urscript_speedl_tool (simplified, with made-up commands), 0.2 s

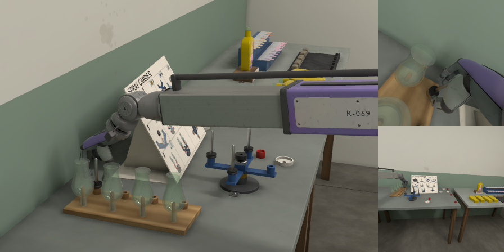R -229 653 1465, 0 100 0, -89 0 46, 37, tips 15 22 122, 24 73 123, 6 73 123, -8 31 78, -18 32 70. Base. Camera 720, 1 33 94, 100 -2 0

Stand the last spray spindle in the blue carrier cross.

speedl(in_tool([-0.001, 0.001, 0.069, 0.00, 0.00, 0.00]), a=5)
rq_move(177)
set_thumb([0.001, 0.029, 0.000])
set_index([0.000, -0.030, 0.000])
set_middle([0.005, -0.025, 0.000])
set_ring([0.000, 0.000, 0.000])
set_little([0.000, 0.000, 0.000])
set_base([0.000, 0.000, 0.00])
